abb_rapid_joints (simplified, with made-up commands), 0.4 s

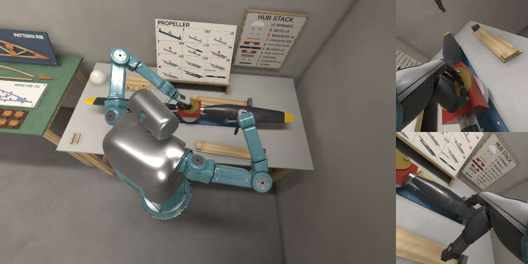R joints 77 69 -39 126 79 -89 35, 451 -289 294, 0 0 -100, 97 26 0, 96, tips 15 -22 118, 21 115 118, 4 117 120. L joints 133 34 -132 127 70 -27 50, 426 68 168, 0 0 -100, -59 81 0, 2, tips 17 -34 106, 19 -58 108, 7 -44 63. Torso joints 276. Base. Camera -155 -367 1199, 42 23 -88, 55 -83 4
T_ROB_R: MoveAbsJ [76.6,69.3,-38.7,126.1,79.0,-89.4,35.5], v10, fine, tool0;
T_ROB_R: g_MoveTo 96.0;
T_ROB_R: Set_thumb [14.8,-22.4,117.9];
T_ROB_R: Set_index [21.0,115.5,118.4];
T_ROB_R: Set_middle [4.1,116.7,119.6];
T_ROB_L: MoveAbsJ [133.0,33.8,-131.6,126.5,70.0,-27.2,49.9], v10, fine, tool0;
T_ROB_L: g_MoveTo 1.7;
T_ROB_L: Set_thumb [17.3,-34.5,106.0];
T_ROB_L: Set_index [19.2,-57.9,107.9];
T_ROB_L: Set_middle [6.6,-44.5,63.0];
Set_torso [275.8];
Set_base [0.0,0.0,0.0];

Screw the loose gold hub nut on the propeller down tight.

T_ROB_R: MoveAbsJ [76.8,69.4,-38.6,126.0,79.2,-89.5,35.4], v10, fine, tool0;
T_ROB_R: Set_thumb [14.9,-22.6,117.8];
T_ROB_L: MoveAbsJ [126.5,37.0,-125.1,118.7,105.3,-27.9,-4.9], v80, fine, tool0;
T_ROB_L: g_MoveTo 0.0;
T_ROB_L: Set_thumb [18.5,-43.3,101.7];
T_ROB_L: Set_index [20.3,-49.5,102.9];
T_ROB_L: Set_middle [6.6,-44.6,62.9];
Set_torso [274.0];
Set_base [-0.2,0.1,0.0];
